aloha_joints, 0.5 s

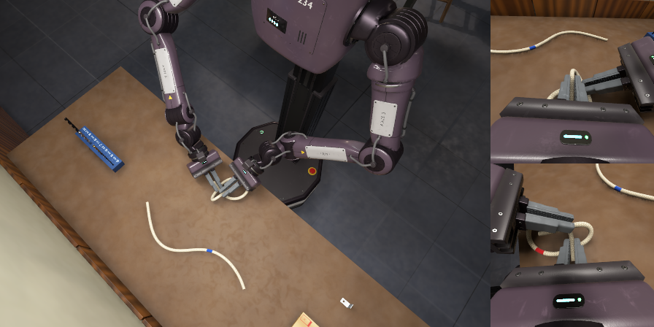R joints 45 32 -97 75 -10 10 -137, 455 17 874, 21 76 -61, 97 -26 0, 8. L joints 18 31 -89 85 49 -26 -136, 458 53 896, 86 -22 -45, -24 -97 0, 8. Torso joints 925. Base. Camera 651 310 1943, -28 -24 -93, -66 75 1
[0.310, 0.533, -1.551, 1.492, 0.853, -0.457, -2.377, 0.07, 0.787, 0.559, -1.700, 1.306, -0.167, 0.174, -2.383, 0.07, 0.925, 0.000, 0.000, 0.000]

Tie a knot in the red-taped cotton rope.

[0.300, 0.519, -1.616, 1.368, 0.946, -0.208, -2.348, 0.00, 0.569, 0.566, -1.592, 1.246, 0.116, 0.296, -2.325, 0.00, 0.925, 0.000, 0.000, 0.000]
